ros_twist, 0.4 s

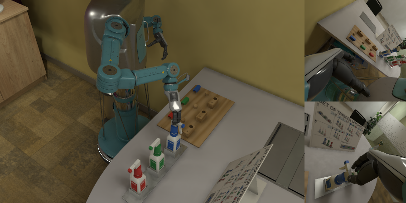R 369 -479 256, 0 0 -100, 28 -96 0, 23, tips 15 28 125, 21 66 126, 4 66 125. L 190 133 183, -32 -92 -22, -80 14 58, 96, tips 15 12 123, 21 -106 124, 4 -106 125. Base. Camera 429 -1448 1281, -12 71 -69, 99 16 -1

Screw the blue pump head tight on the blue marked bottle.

right_twist: {linear: {x: 0.000, y: 0.005, z: 0.000}, angular: {x: 0.01, y: 0.01, z: 1.88}}
right_gripper: {position: 0.023}
right_thumb: {thumb_x: 0.000, thumb_y: 0.000, thumb_z: 0.000}
right_index: {index_x: 0.000, index_y: 0.000, index_z: 0.000}
right_middle: {middle_x: 0.000, middle_y: 0.000, middle_z: 0.000}
left_twist: {linear: {x: 0.000, y: 0.000, z: 0.000}, angular: {x: 0.00, y: 0.00, z: 0.00}}
left_gripper: {position: 0.096}
left_thumb: {thumb_x: 0.000, thumb_y: 0.000, thumb_z: 0.000}
left_index: {index_x: 0.000, index_y: 0.000, index_z: 0.000}
left_middle: {middle_x: 0.000, middle_y: 0.000, middle_z: 0.000}
cmd_vel: {linear: {x: 0.000, y: 0.000}, angular: {z: 0.000}}
